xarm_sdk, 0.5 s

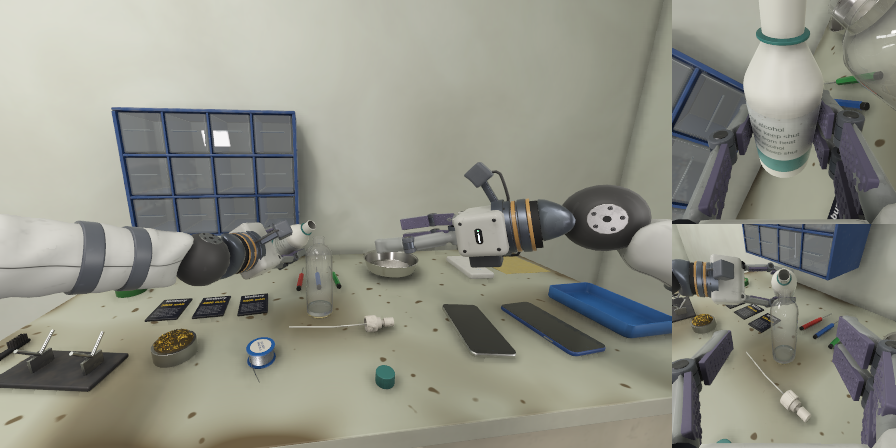R 540 -157 188, 65 72 -26, 74 -67 0, 89. L 707 24 134, 88 -43 -20, -39 -43 -81, 49. Camera 148 -11 306, 97 -12 -23, -12 -99 0
right.set_servo_cartesian([540.4, -157.5, 188.5, -179.8, -75.2, 47.5])
right.set_gripper_position(632)
left.set_servo_cartesian([706.8, 23.7, 133.7, -103.7, -33.3, -108.3])
left.set_gripper_position(344)

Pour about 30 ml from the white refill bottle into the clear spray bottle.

right.set_servo_cartesian([540.3, -157.3, 188.4, -179.8, -75.2, 47.5])
left.set_servo_cartesian([706.4, 22.8, 136.1, -102.4, -31.0, -109.0])
left.set_gripper_position(310)
